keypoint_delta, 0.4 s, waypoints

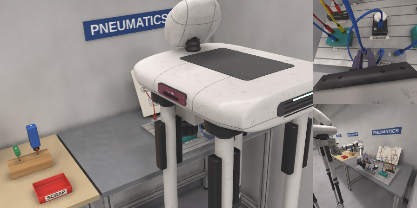R 241 821 1579, -50 71 50, 71 0 71, 14. Base. Camera 892, -2 39 92, 100 6 0

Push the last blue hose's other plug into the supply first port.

R500512501510500508490500488 B500500500
